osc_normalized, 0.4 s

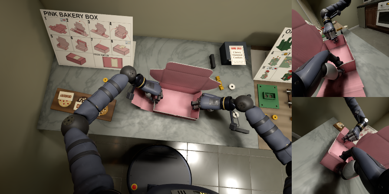R 457 -103 47, 3 22 -98, 11 97 22, 11, tips 15 37 122, 23 63 125, 6 63 123, -10 44 57, -22 41 51. L 472 119 48, -30 -15 -94, -4 99 -15, 0, tips 15 -39 124, 24 -52 125, 7 -52 125, -10 -43 56, -21 -42 50. Base. Camera 245 155 947, 26 1 -97, 10 -100 1

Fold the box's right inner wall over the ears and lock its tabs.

[0.000, -0.011, -0.052, -0.079, 0.011, -0.001, 1.00, -0.021, -0.102, 0.074, 0.007, 0.055, 0.024, 0.007, 0.049, 0.024, 0.000, 0.000, 0.000, 0.000, 0.000, 0.000, 0.000, 0.000, 0.000, 0.000, 0.000, 0.000, 1.00, 0.000, 0.000, 0.000, 0.000, 0.000, 0.000, 0.000, 0.000, 0.000, 0.000, 0.000, 0.000, 0.000, 0.000, 0.000, 0.000, 0.000, 0.000]
